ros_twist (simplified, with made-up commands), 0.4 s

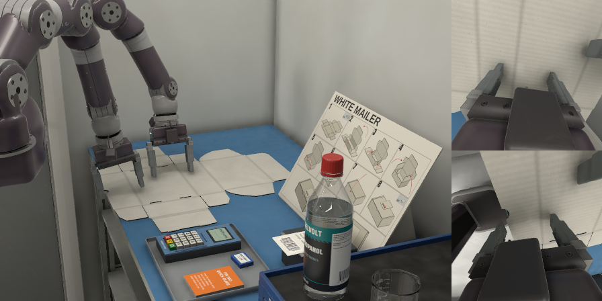R 335 145 802, 15 0 -99, 99 2 15, 94. L 492 217 798, 0 -28 -96, -100 1 0, 94. Base. Camera 73 -1363 1494, 32 87 -37, 94 -34 -1

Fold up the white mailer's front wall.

right_twist: {linear: {x: 0.030, y: 0.003, z: 0.012}, angular: {x: -0.01, y: 0.08, z: 0.00}}
right_gripper: {position: 0.094}
left_twist: {linear: {x: 0.000, y: 0.000, z: 0.000}, angular: {x: 0.00, y: 0.00, z: 0.00}}
left_gripper: {position: 0.094}
cmd_vel: {linear: {x: 0.000, y: 0.000}, angular: {z: 0.000}}
